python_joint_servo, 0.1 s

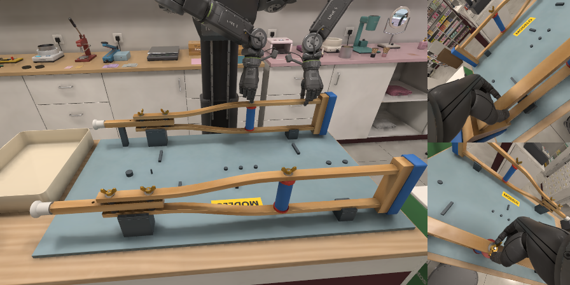R joints 97 -1 -118 104 73 -72 127, 389 80 194, -30 9 -95, 91 -27 -31, 8, tips 9 24 104, 13 54 105, 5 37 63, -8 34 56, -17 33 50. L joints -52 132 6 131 28 -35 111, 387 284 175, -21 0 -98, -98 0 21, 12, tips 13 -22 105, 12 -56 106, 6 -37 60, -8 -34 53, -18 -34 48. Torso joints 928. Base. Camera 1208 -120 551, -83 5 -55, 7 100 -1
right.servo_j([1.692, -0.016, -2.051, 1.817, 1.272, -1.257, 2.214])
right.gripper.move(0.008)
right.move_thumb(0.009, 0.024, 0.104)
right.move_index(0.013, 0.054, 0.105)
right.move_middle(0.005, 0.037, 0.063)
right.move_ring(-0.008, 0.034, 0.056)
right.move_little(-0.017, 0.033, 0.050)
left.servo_j([-0.901, 2.310, 0.101, 2.282, 0.488, -0.609, 1.931])
left.gripper.move(0.012)
left.move_thumb(0.013, -0.022, 0.105)
left.move_index(0.012, -0.056, 0.106)
left.move_middle(0.006, -0.037, 0.060)
left.move_ring(-0.008, -0.034, 0.053)
left.move_little(-0.018, -0.034, 0.048)
torso.move(0.928)
base.move(0.000, 0.000, 0.000)

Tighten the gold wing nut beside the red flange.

right.servo_j([1.717, 0.007, -2.064, 1.844, 1.237, -1.171, 1.990])
right.gripper.move(0.000)
right.move_thumb(0.030, 0.030, 0.101)
right.move_index(0.010, 0.056, 0.104)
right.move_little(-0.018, 0.033, 0.049)
left.servo_j([-0.894, 2.313, 0.097, 2.284, 0.494, -0.605, 1.929])
left.gripper.move(0.000)
left.move_thumb(0.013, -0.026, 0.104)
left.move_index(0.013, -0.052, 0.105)
torso.move(0.927)
